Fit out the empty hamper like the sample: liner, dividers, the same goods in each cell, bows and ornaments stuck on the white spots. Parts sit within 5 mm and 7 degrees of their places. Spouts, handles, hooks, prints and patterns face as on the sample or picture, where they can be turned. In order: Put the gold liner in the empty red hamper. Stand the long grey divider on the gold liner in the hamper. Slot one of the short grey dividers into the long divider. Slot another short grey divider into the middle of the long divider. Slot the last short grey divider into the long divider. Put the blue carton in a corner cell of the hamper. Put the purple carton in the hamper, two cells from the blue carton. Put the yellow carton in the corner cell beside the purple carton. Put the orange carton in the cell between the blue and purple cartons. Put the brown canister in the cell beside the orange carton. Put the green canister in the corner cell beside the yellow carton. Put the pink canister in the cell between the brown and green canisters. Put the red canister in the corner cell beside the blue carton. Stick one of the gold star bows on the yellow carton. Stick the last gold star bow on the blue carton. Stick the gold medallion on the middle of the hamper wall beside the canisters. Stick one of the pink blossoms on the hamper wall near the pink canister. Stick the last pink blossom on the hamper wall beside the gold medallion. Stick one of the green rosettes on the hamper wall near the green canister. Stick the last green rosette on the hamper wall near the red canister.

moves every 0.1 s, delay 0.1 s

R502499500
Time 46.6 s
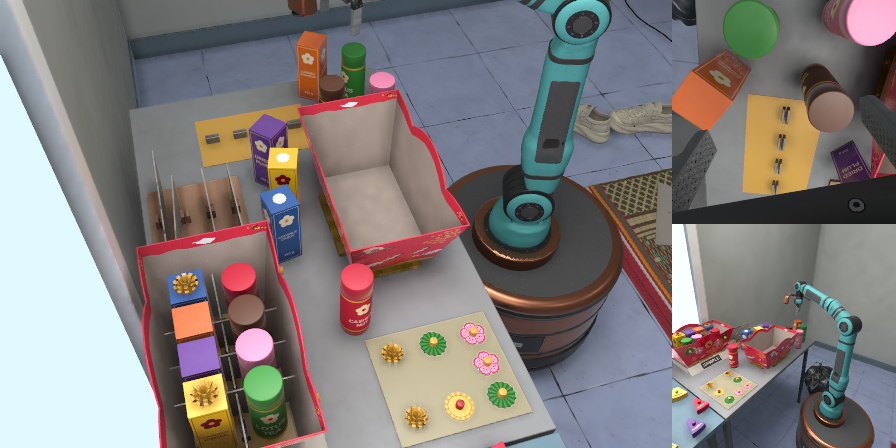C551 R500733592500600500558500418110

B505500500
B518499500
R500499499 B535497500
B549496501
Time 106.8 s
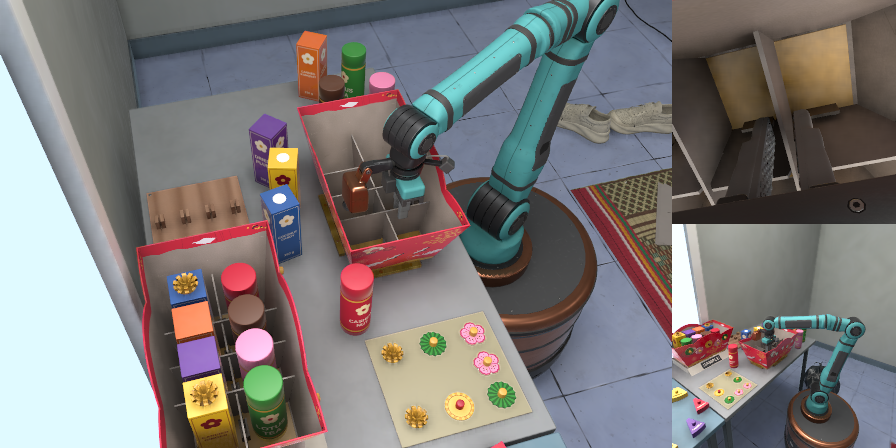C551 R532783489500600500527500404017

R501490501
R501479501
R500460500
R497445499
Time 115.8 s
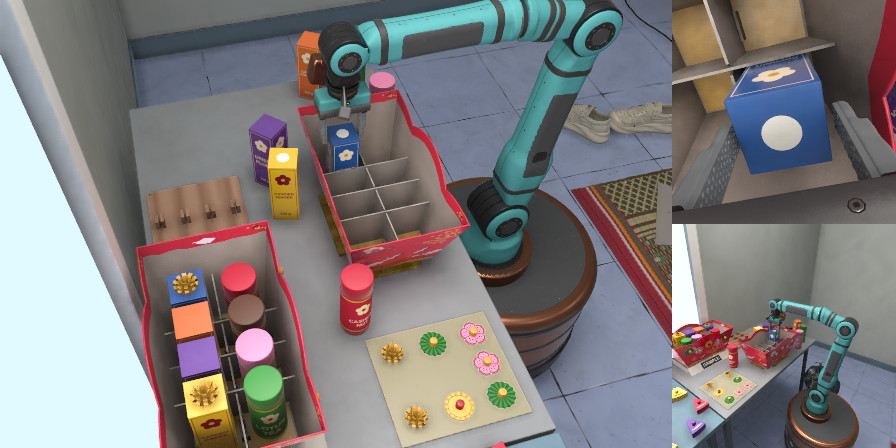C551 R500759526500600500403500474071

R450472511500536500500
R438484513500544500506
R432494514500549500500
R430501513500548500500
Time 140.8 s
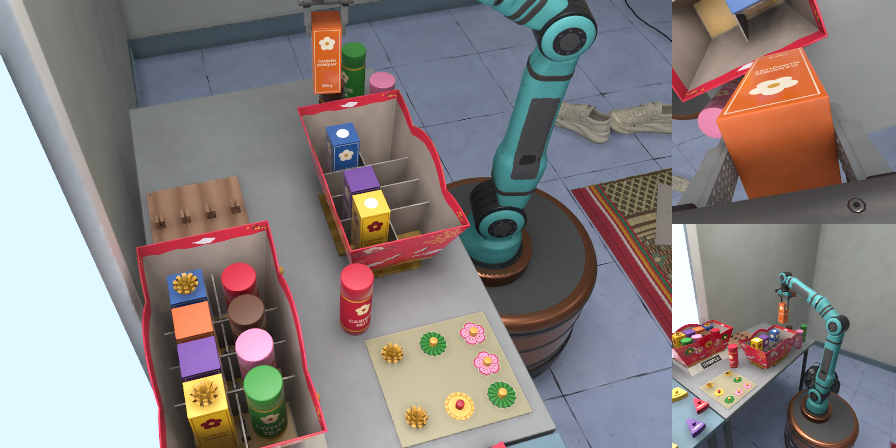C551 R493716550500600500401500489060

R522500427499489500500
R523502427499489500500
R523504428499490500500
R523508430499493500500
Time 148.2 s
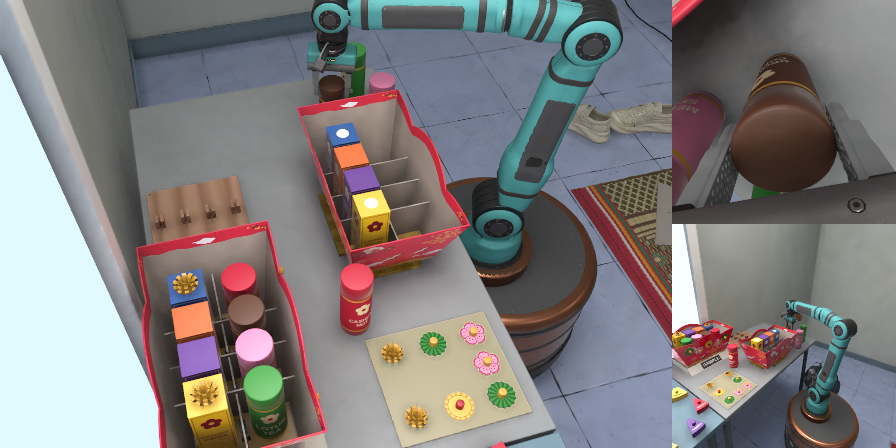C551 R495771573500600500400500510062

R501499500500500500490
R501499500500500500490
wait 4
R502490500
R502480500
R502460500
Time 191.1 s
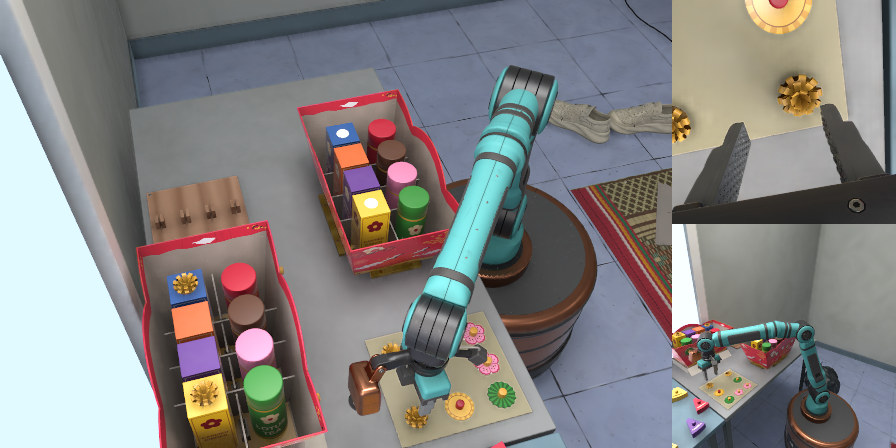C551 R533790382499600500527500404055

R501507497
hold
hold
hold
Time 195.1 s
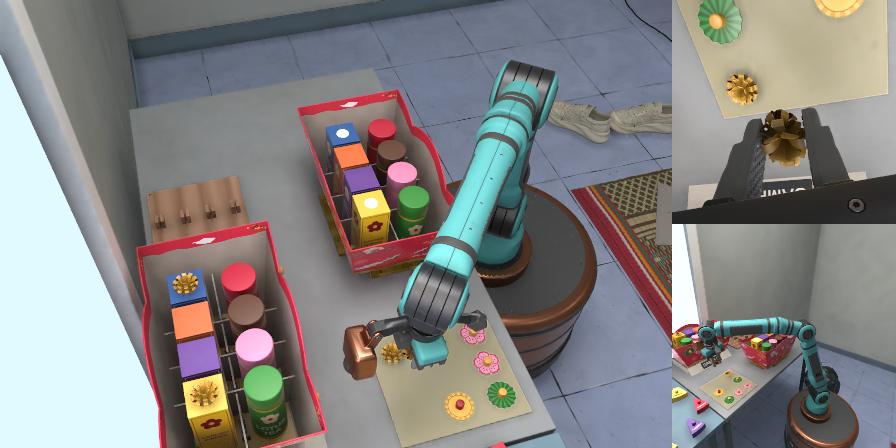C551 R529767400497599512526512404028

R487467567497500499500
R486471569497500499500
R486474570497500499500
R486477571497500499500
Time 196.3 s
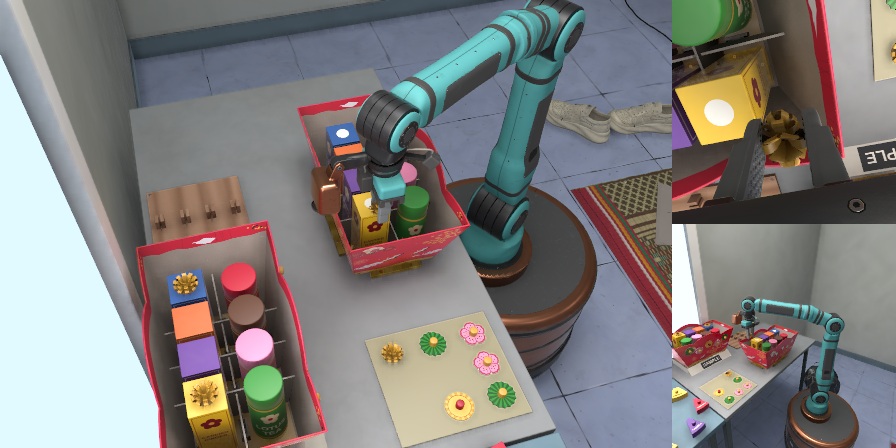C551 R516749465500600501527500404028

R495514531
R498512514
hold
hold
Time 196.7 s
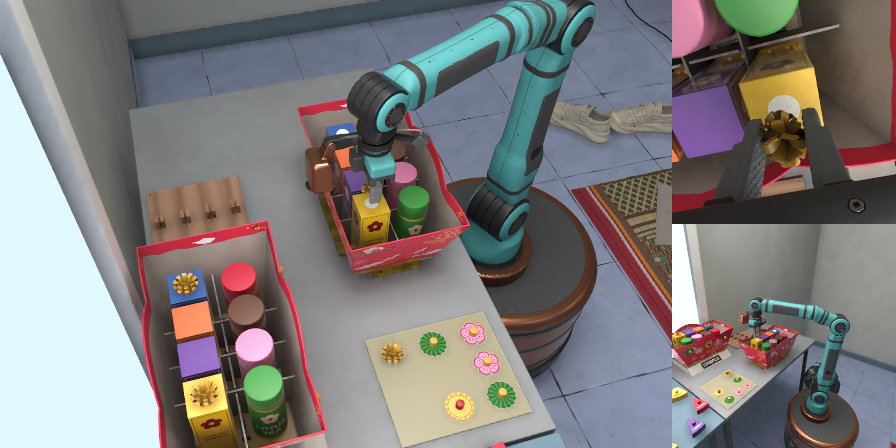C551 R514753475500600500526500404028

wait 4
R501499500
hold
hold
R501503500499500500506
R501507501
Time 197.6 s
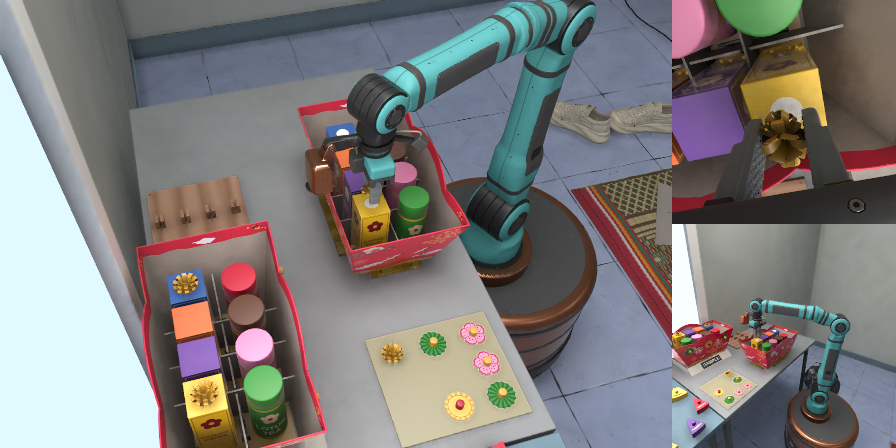C551 R514754475500600500527500404028

R501510501
R501511501
R501509501
R501506501500500500516
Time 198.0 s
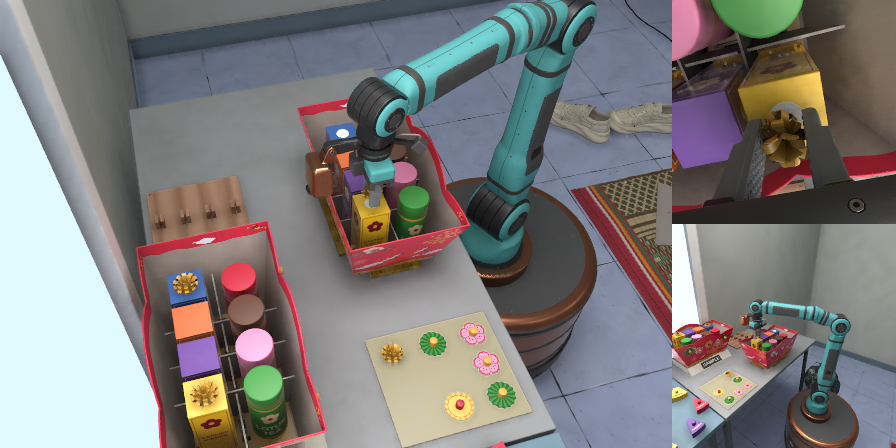C551 R514757475500600500527500404028

hold
hold
hold
hold
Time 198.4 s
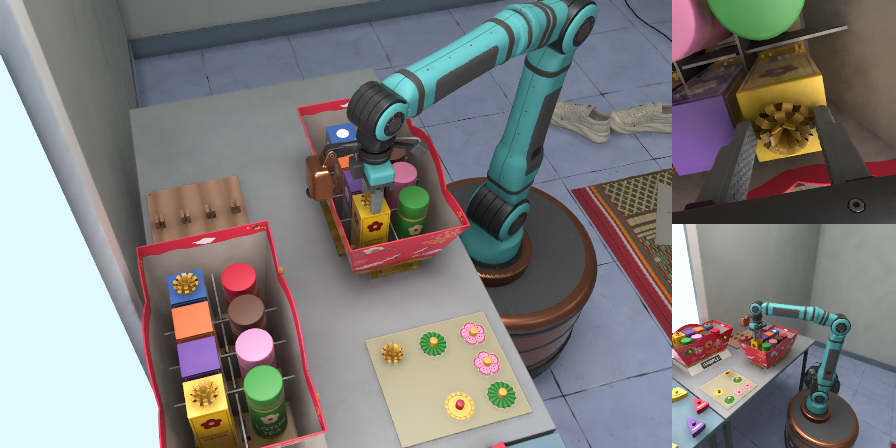C551 R515758475500600500527500404044

hold
R501497500500500500506
R501489500
R501481499
R501480499
R501484500
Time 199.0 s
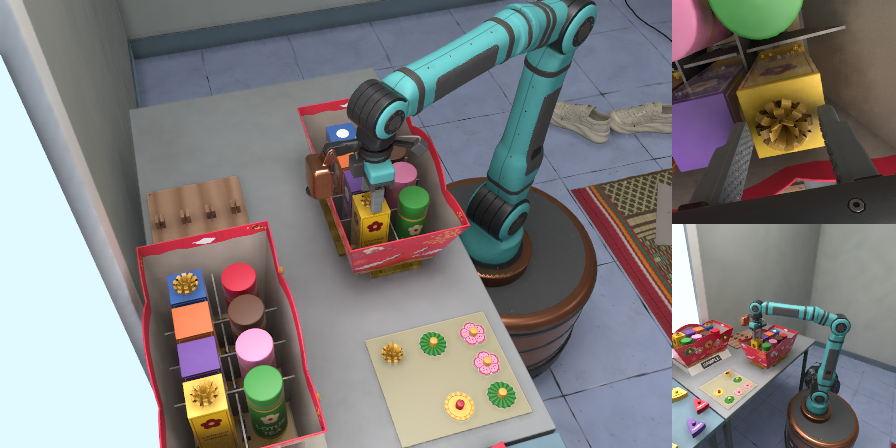C551 R515755475500600500527500404050

hold
hold
hold
R501498501500500501460
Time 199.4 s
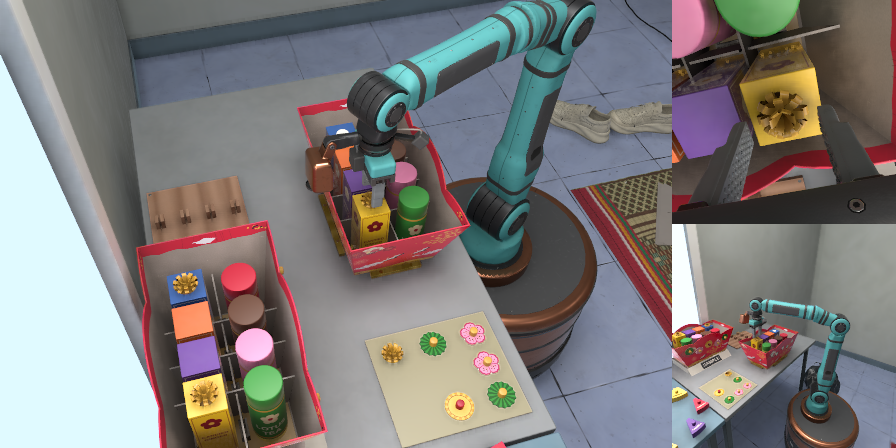C551 R515752475500600500527500404050

R501498501500500501460
R501498501500500500460
R501499501500500500481
hold
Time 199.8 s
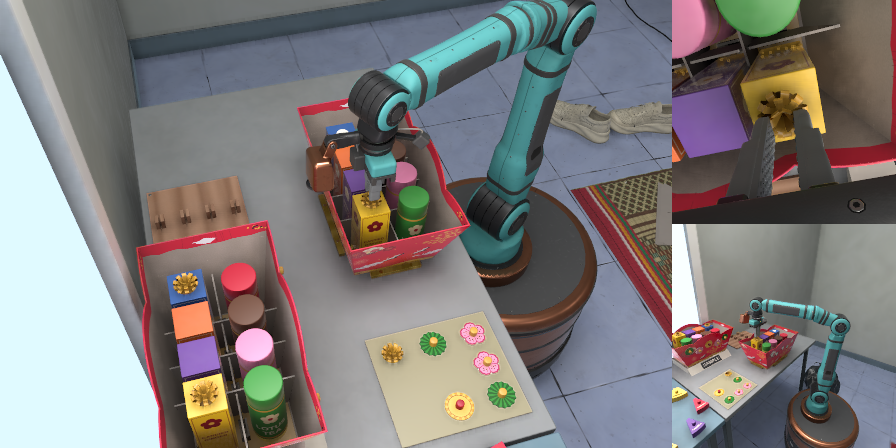C551 R515752475500600500527500404006

hold
hold
R500501500
R500504500
R500505500
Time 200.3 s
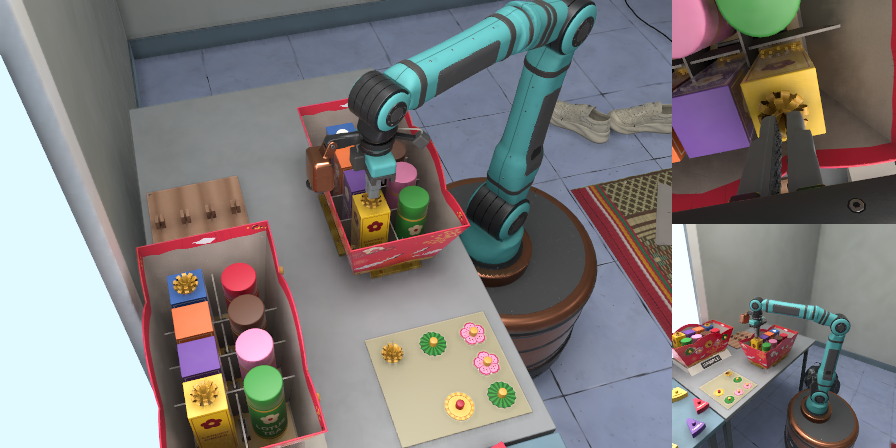C551 R515752475500600500527500404006

R501505501
R501504501
R501503501
hold
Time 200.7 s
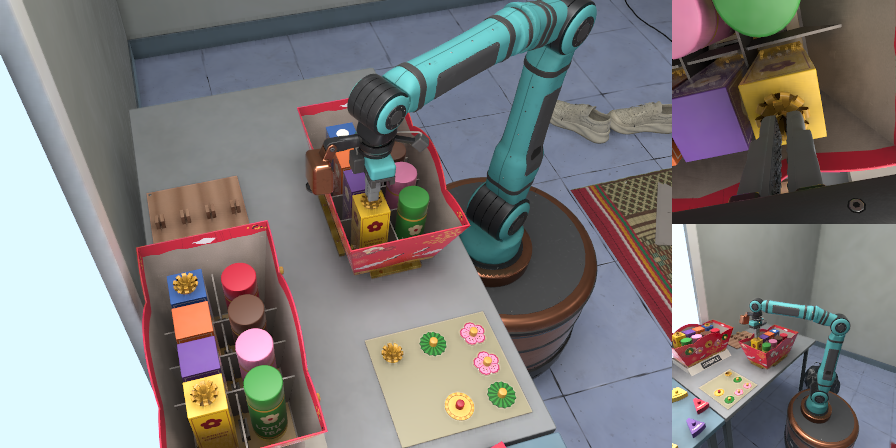C551 R515754475500600500527500404006

hold
R501494501
R501485499
R502474491
R503467479
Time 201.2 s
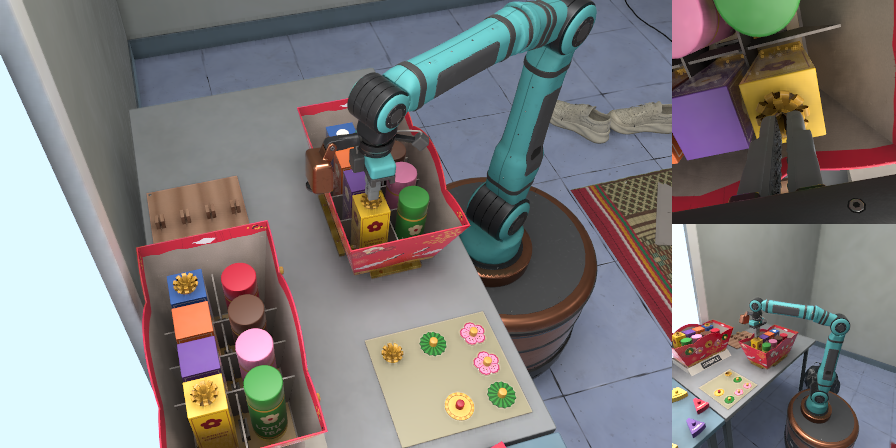C551 R515751474500600500527500404006

R505471461
R507481445
R509495434
R510507429500500500540
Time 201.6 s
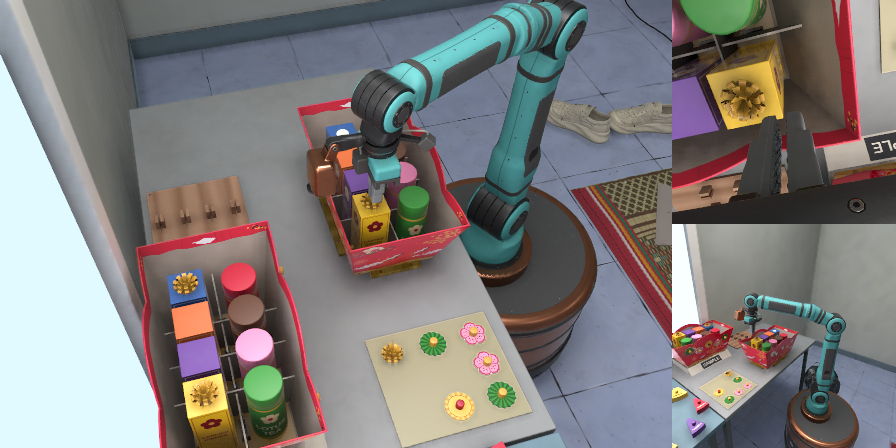C551 R516744460500600500527500404006

R511518430500500500540
R512525432500500500536
R513533436
R513539440
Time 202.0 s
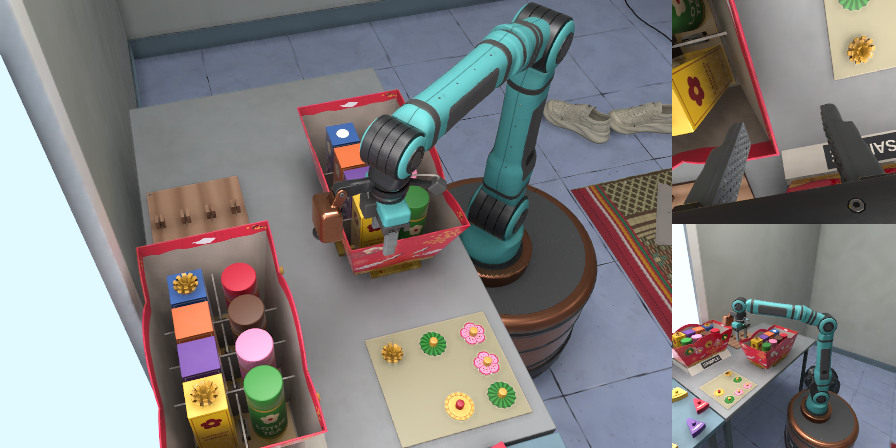C551 R519751438500600501527501404055

R512546445
R512551450
R511557457
R509562464
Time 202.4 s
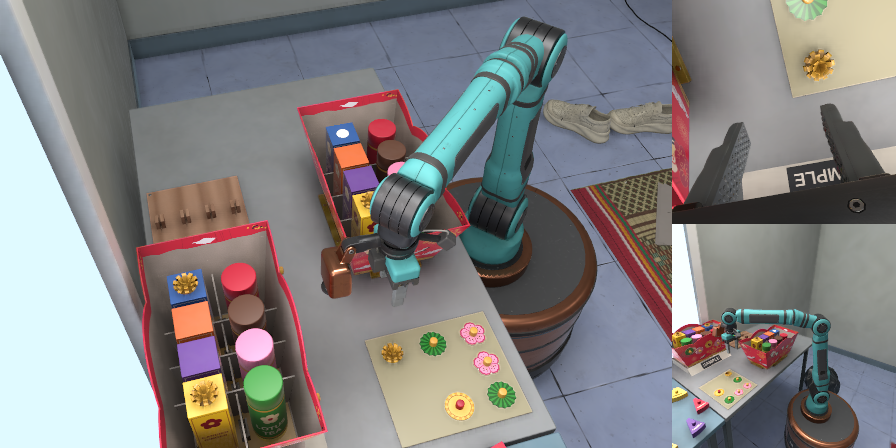C551 R523766421500600501527501404055

R507565474
R505565482
R503554490
R502539496
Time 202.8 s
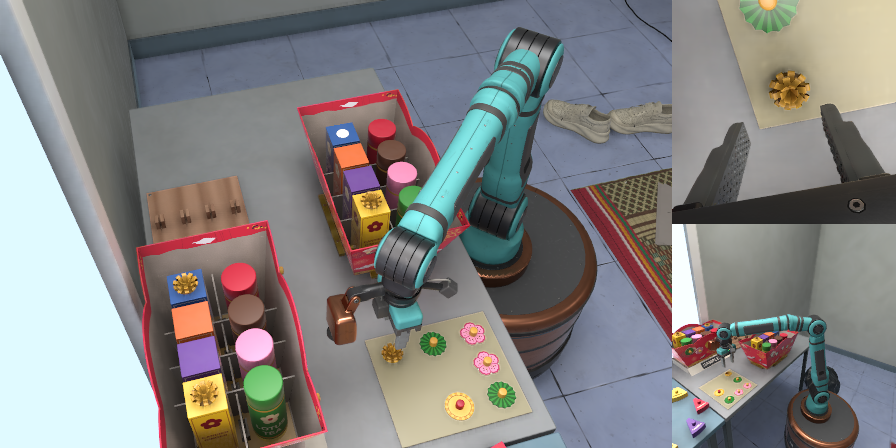C551 R524787413500600501527501404055

R501522499
R500510501
hold
hold
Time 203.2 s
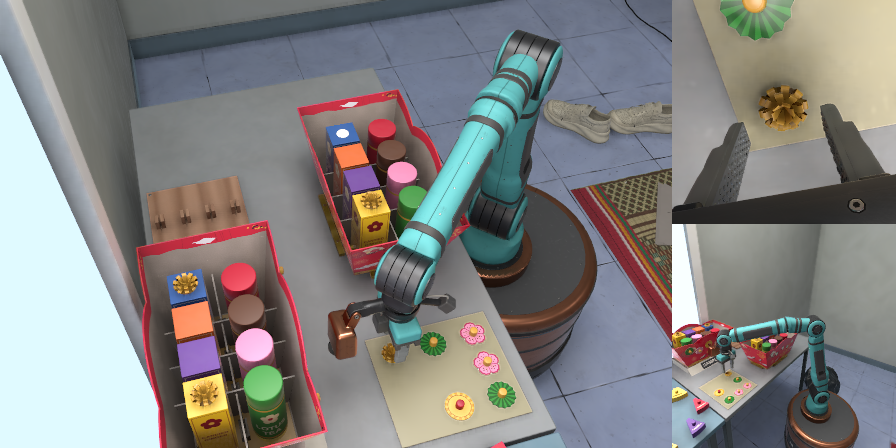C551 R525793413500600501527501404055

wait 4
R500498502
hold
hold
R500503502
R500508502
R500516502
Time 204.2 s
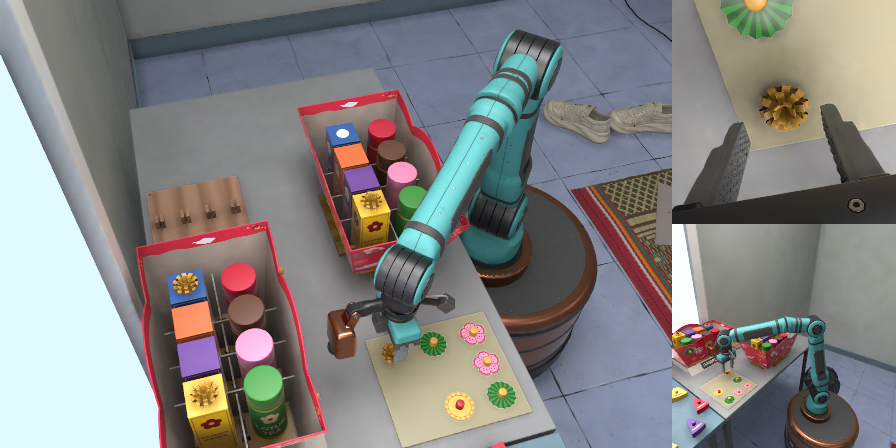C551 R524794413500600500527501404055

R500521501
R500520501
R500516501
R500509502
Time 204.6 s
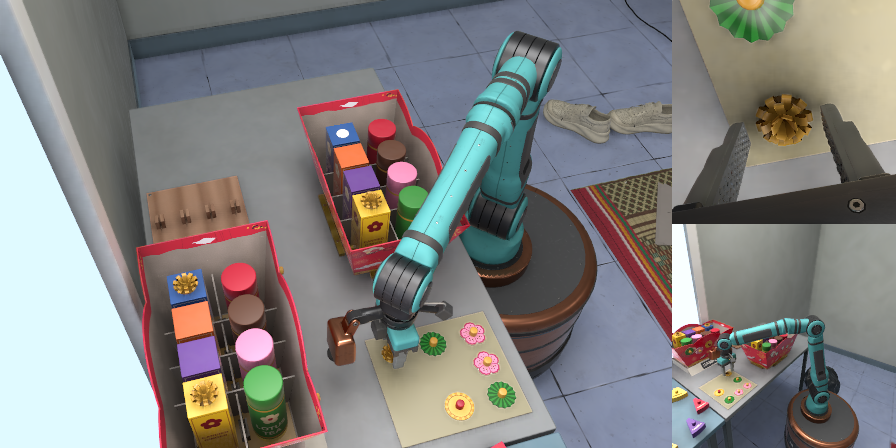C551 R524800413500600501527501404055

hold
R500500501
R500499501499500500460
R500499501499500500460
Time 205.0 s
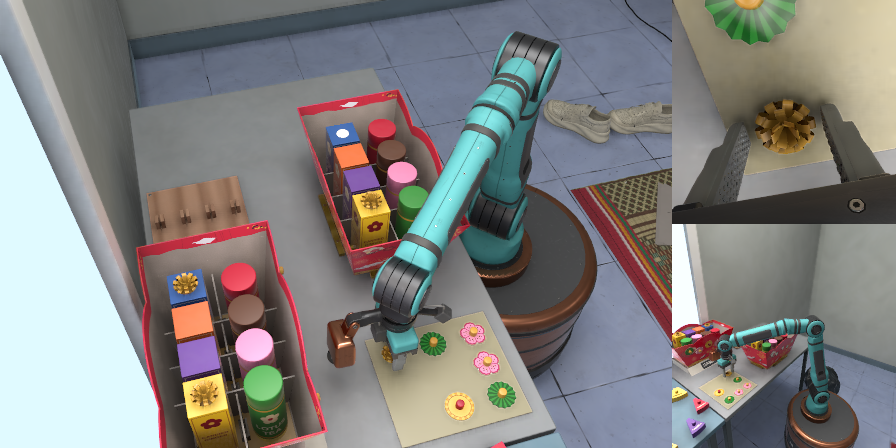C551 R524801413500600500527500404049

R500499501500500500460
R500498502500500500490
R500498502500500500490
R500498502500500500490
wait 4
R500497502504500501500
R500496502508500502500
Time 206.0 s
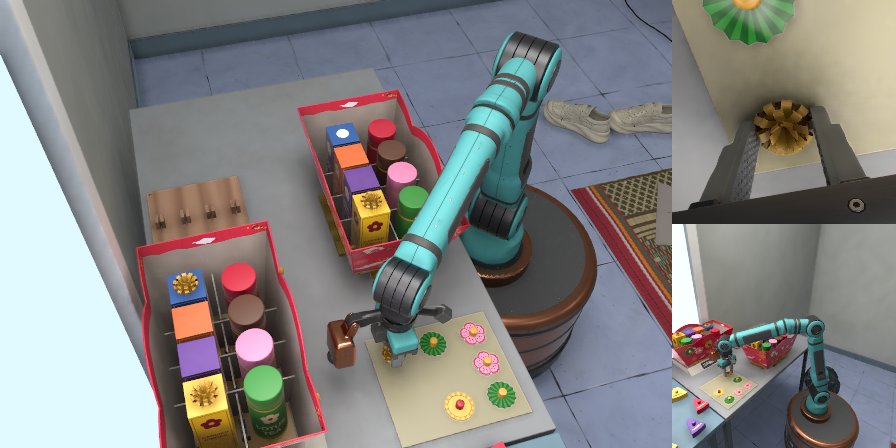C551 R524802413500600500527500404040

R500495502511500503500
R500494502512500503500
R500492502510500503500
R500490502508500502500
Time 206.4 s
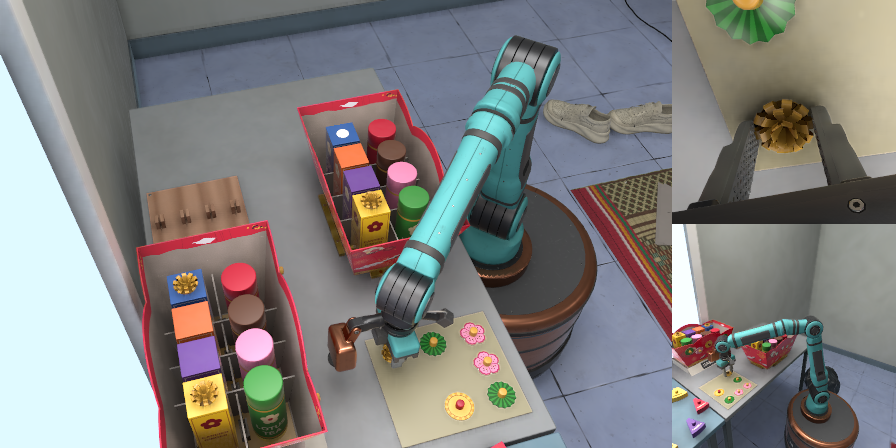C551 R524801413497599510526510404042

R500483502
R500472502
R500453502
R500441501500500500490
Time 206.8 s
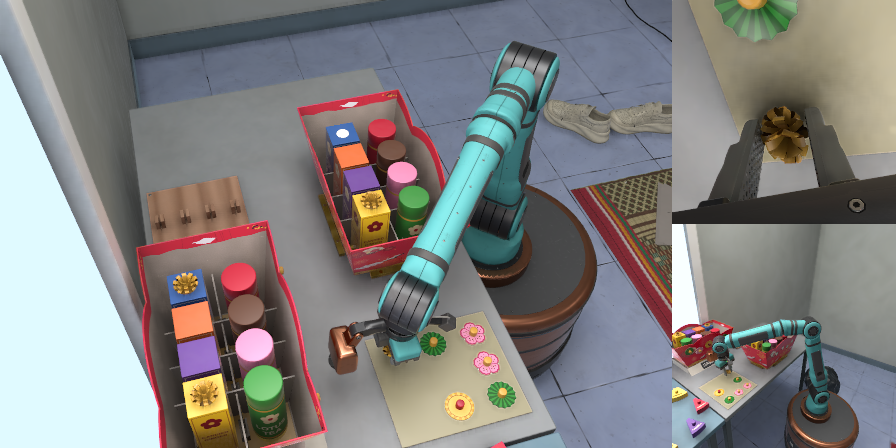C551 R524796413496599515526516405031

R500432502500500500490
R499426506499500500490
R497427517498500500490
R494431530497500499490
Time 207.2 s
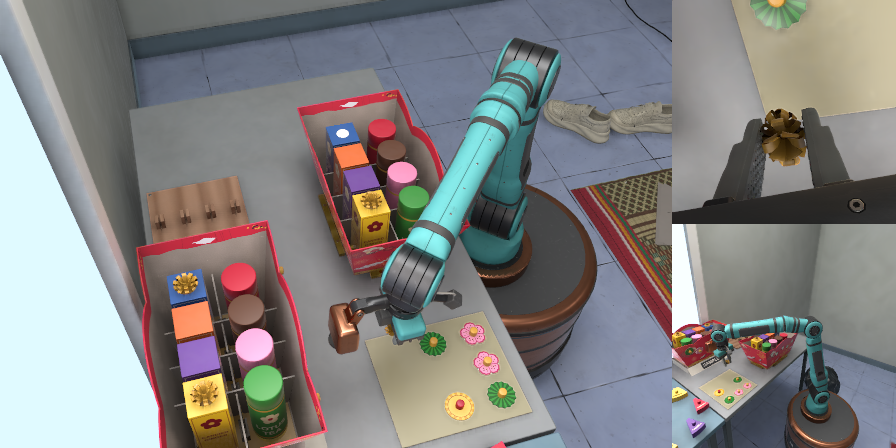C551 R524775414496599515526515405028

R491440545496500499490
R489450556495500498500
R486460565495500499500
R485468569495500499500
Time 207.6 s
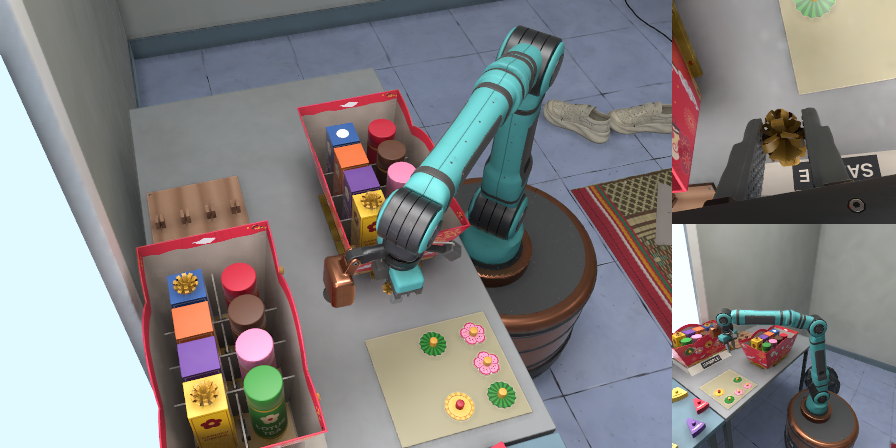C551 R521757427497599510526511404028

R484475572496500499500
R485480574496500499500
R484484575496500499500
R484487576496500499500
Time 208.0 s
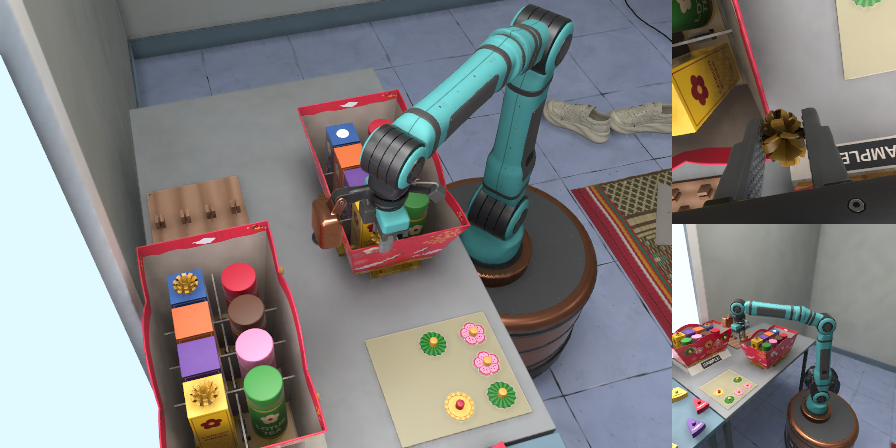C551 R516749449499600505526505404028

R484490576496500499500
R485492576497500499500
R485495577498500500500
R485496577
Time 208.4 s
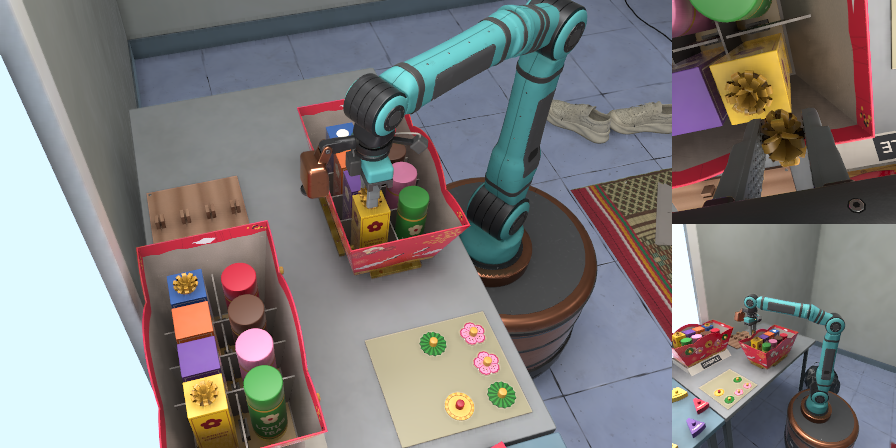C551 R511746473500600500526500404028

R485499577
R484501577
R484504577
R485505577
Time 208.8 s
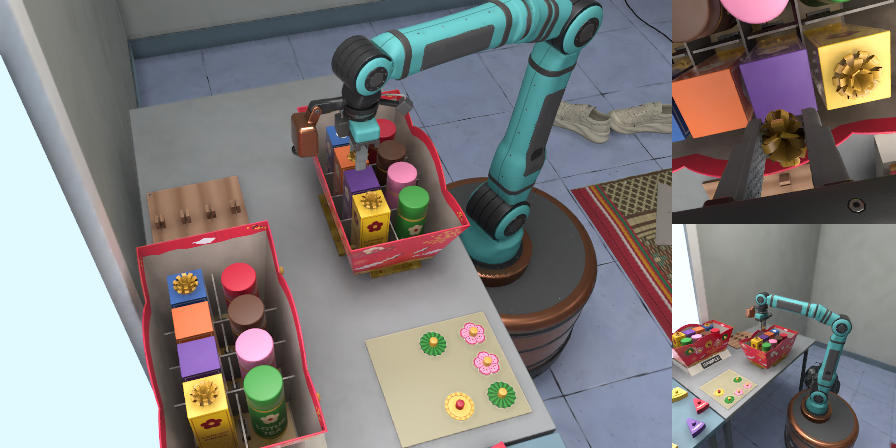C551 R506746497500600499526499404028

R485509575
R487512570
R490516554
R493516535
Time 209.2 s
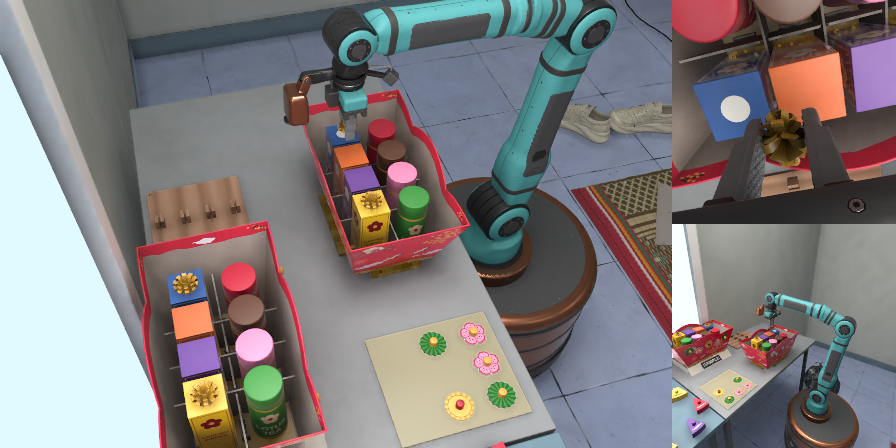C551 R502750522500600499526499404028

R497512518
hold
R501502503
hold
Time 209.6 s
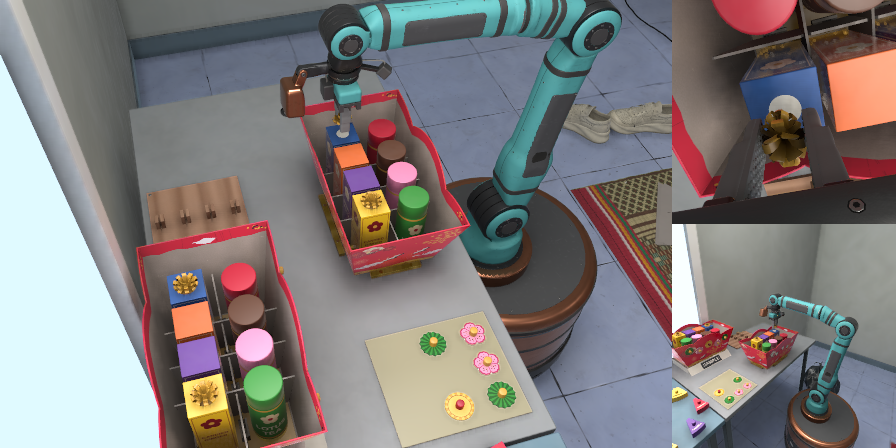C551 R501753526500600500526500404028

hold
hold
hold
R501499500
R501499499
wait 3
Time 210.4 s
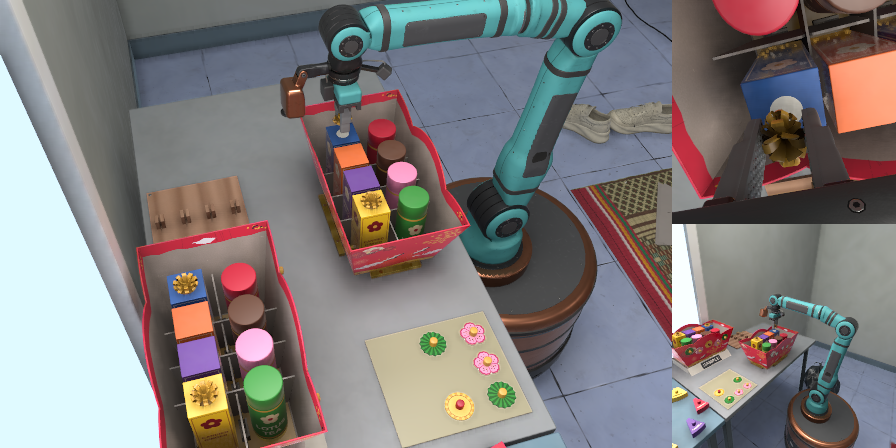C551 R501753526500600500526500404028

R502499500
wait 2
R502503500500500500506
R502507501
R502511501
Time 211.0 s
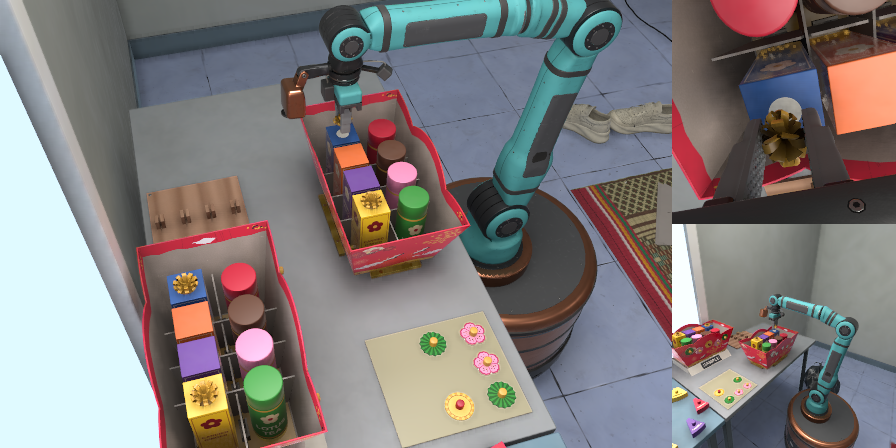C551 R501754526500600500526500404028

R502511501
R501509500
R501506500500500500516
hold
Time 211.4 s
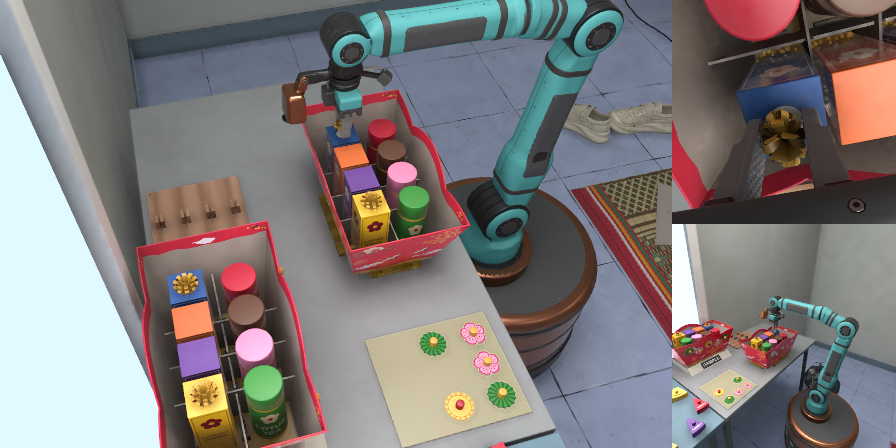C551 R501758526500600500526500404044

hold
hold
hold
hold
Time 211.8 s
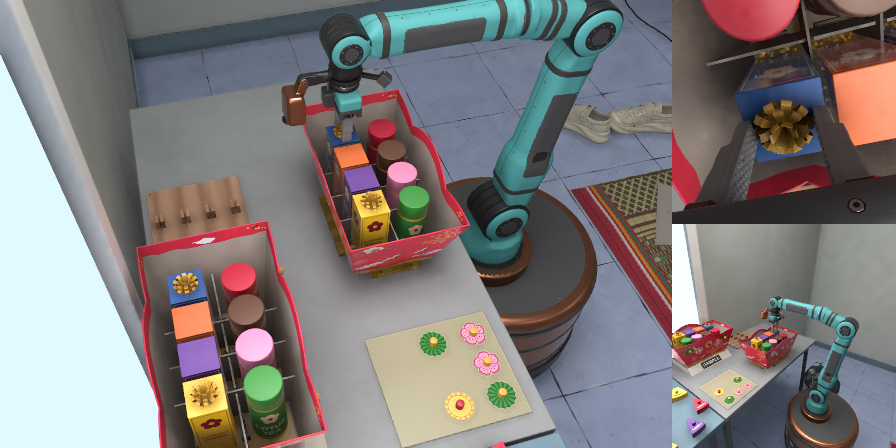C551 R501758526500600500526500404044

R501497500500500500506
R501489500
R500481499
R500480499
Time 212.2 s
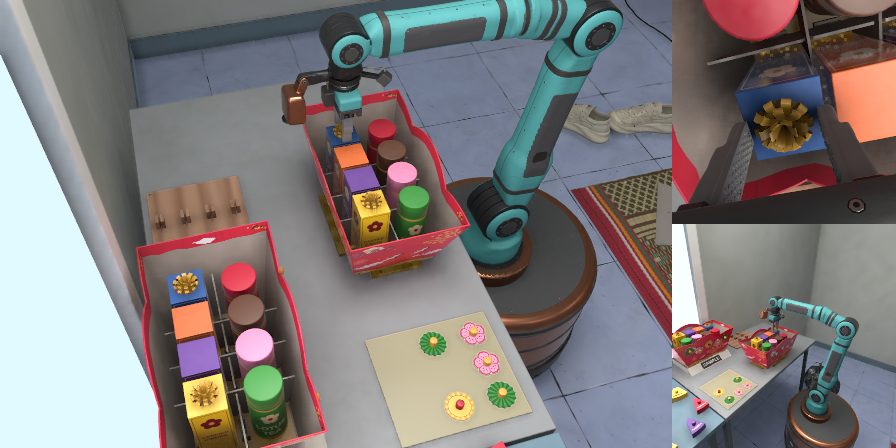C551 R501756526500600500526500404050

R500484499
R501491500
hold
hold
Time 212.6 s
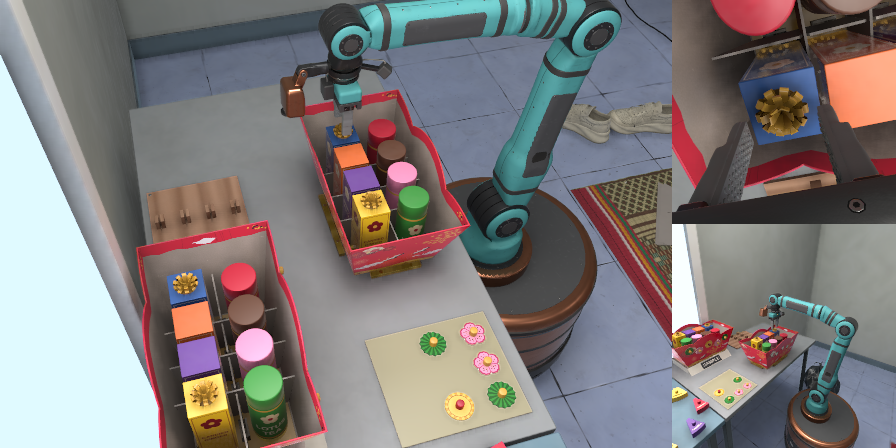C551 R501752526500600500526500404050

R501499500500500500460
R501499500500500500460
R501499500500500500466
hold
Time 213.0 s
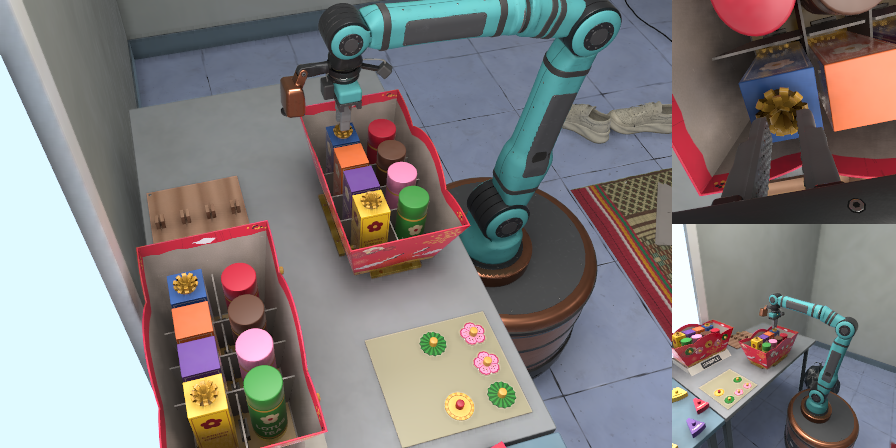C551 R501752525500600500526500404006

hold
R501501501
R501503501
R501505501
R501505500
